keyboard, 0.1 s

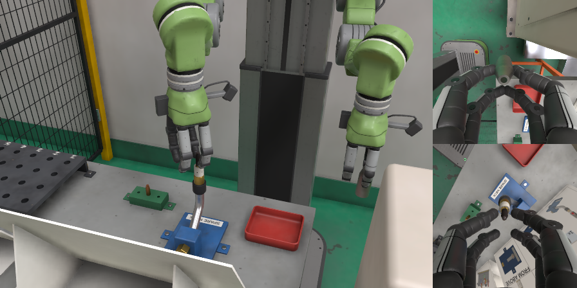R -54 437 635, -1 100 0, 37 0 -93, 18, tips 19 -17 147, 18 17 147, -18 17 146, -18 -16 147. L 274 500 664, 0 100 0, -32 0 -95, 19, tips 18 16 145, 18 -19 145, -18 -4 145, -18 5 145. Base. Camera 627, 0 54 84, 100 1 0

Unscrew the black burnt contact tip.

R> w4 e12 x11 thumb 0 1 0 index 0 -1 0 middle 0 -1 0 ring 0 1 0 L> x15
